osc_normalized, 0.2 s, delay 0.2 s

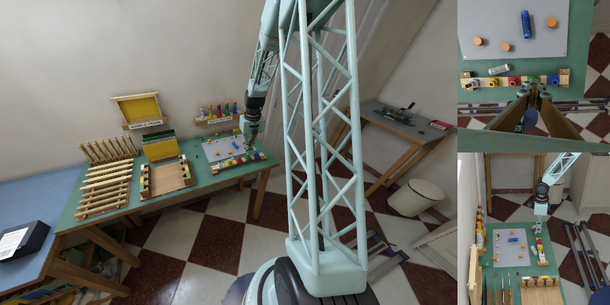R 693 -207 83, 0 0 -100, -17 -99 0, 0. Camera 58 179 710, 70 -28 -66, -37 -93 0

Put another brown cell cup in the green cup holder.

[0.189, -0.023, 0.072, 0.000, -0.003, -0.163, 1.00]
